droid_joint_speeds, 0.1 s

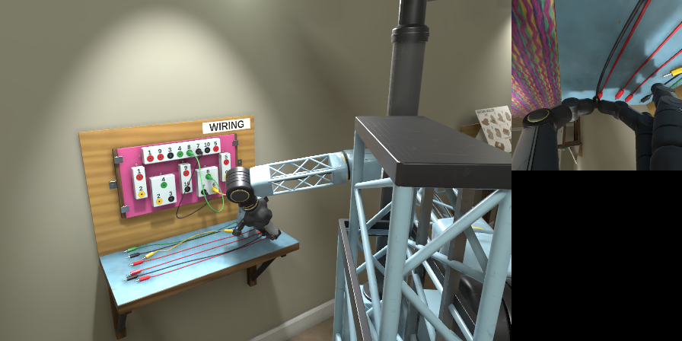R joints -88 78 82 100 -110 97 45, -375 634 782, 21 54 -82, -81 57 17, 4, tips 0 -16 159, 30 101 174, 0 11 161, -30 96 176. Torso joints 336. Base. Camera -245 -458 1342, -14 95 -29, 99 14 -1

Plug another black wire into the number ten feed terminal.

[0.07, -0.05, 0.02, 0.18, 0.05, 0.03, 0.11, 1.00, 0.000, 0.020, -0.019, 0.000, 0.000, 0.000, 0.000, -0.030, -0.029, 0.000, -0.012, 0.008, 0.000, 0.000, 0.000, 0.00]
